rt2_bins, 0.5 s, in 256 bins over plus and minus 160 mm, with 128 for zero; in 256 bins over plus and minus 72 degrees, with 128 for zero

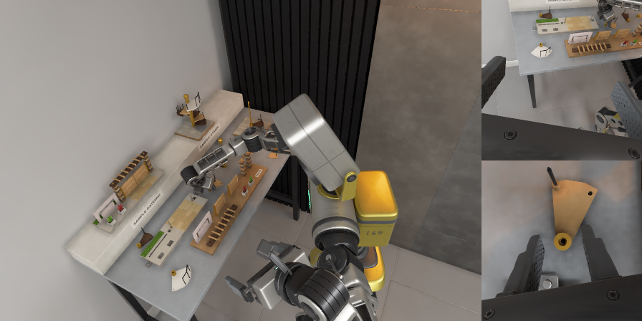R 529 -320 26, -12 -46 -88, -97 26 0, 39. L 250 313 510, 59 -56 -58, -72 -70 -6, 110. Base. Camera 171 659 1153, 14 -70 -70, -99 -7 -12

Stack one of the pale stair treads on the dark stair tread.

0 128 128 124 128 128 128 255 128 128 128 128 128 128 0 128 128 128
